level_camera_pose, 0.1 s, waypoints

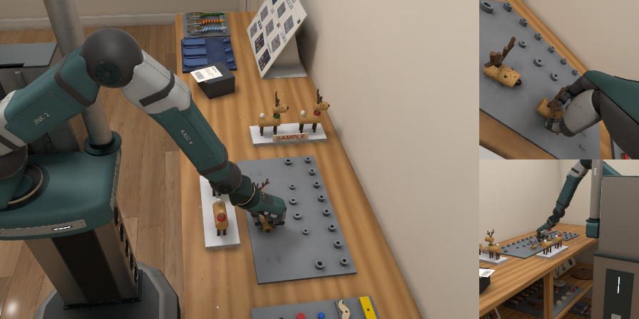R 93 857 616, 0 100 -2, 100 0 8, 13, tips 15 26 125, 16 64 125, 6 43 74. Base. Camera 1707, 1 71 71, 100 -2 0
R523714404500600498600500508013t500500500i500500500m500500500 B500500500

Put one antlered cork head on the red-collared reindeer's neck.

R523712404500600498600501509000t501514496i502487496m500500495
